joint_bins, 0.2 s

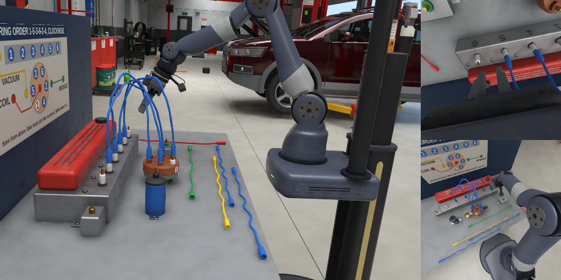R joints 17 35 82 19 39 -37, 615 -122 1015, 47 7 -88, -14 99 0, 23. Torso joints 518. Base. Camera 456 1227 1293, -6 -96 -27, -100 5 6

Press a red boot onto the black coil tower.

125 129 117 92 144 193 54 128 128 128 128
